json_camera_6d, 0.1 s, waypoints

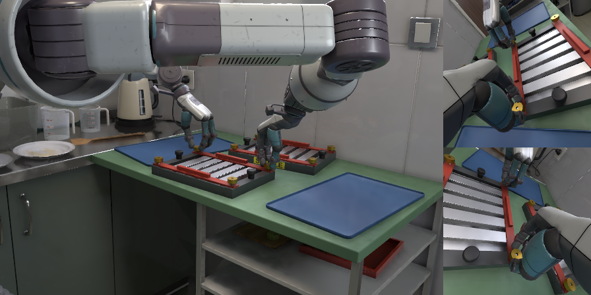R 143 44 1412, -3 96 27, -41 -25 88, 17, tips 21 40 152, 31 79 155, 6 75 153. L -83 -11 1580, -2 96 27, -90 -14 41, 18, tips 22 -39 153, 30 -78 155, 6 -76 154. Base. Camera 477, 2 -96 -27
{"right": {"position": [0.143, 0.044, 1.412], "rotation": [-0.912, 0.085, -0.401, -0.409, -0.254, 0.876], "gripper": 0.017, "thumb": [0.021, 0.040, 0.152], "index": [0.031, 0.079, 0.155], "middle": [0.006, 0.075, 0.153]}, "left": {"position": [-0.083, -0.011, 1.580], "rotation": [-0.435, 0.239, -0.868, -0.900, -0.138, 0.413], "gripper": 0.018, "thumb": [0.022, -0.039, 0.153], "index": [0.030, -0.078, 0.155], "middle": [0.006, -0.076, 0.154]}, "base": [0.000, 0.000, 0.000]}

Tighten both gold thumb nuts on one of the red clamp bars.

{"right": {"position": [0.143, 0.045, 1.410], "rotation": [-0.996, 0.003, -0.095, -0.092, -0.267, 0.959], "gripper": 0.002, "thumb": [0.025, 0.059, 0.146], "index": [0.029, 0.063, 0.150], "middle": [0.006, 0.072, 0.152]}, "left": {"position": [-0.083, -0.010, 1.581], "rotation": [-0.705, 0.177, -0.687, -0.709, -0.212, 0.673], "gripper": 0.002, "thumb": [0.023, -0.050, 0.150], "index": [0.030, -0.069, 0.152], "middle": [0.006, -0.072, 0.153]}, "base": [0.000, 0.000, 0.000]}
